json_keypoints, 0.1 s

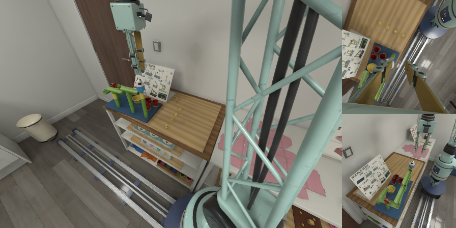R 673 131 438, 2 0 -100, -86 51 -1, 44. Base. Head -20 43. Camera 58 182 666, 69 -25 -68, -34 -94 0
{"arm": {"points": [670.5, 130.9, 558.3, 699.9, 114.8, 438.7, 645.5, 147.5, 437.8]}, "base": [0.0, 0.0, 0.000], "head": [-0.348, 0.752]}

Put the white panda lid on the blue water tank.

{"arm": {"points": [650.4, 126.4, 564.3, 678.0, 110.0, 444.4, 623.5, 142.7, 444.2]}, "base": [-0.1, 0.0, 0.000]}
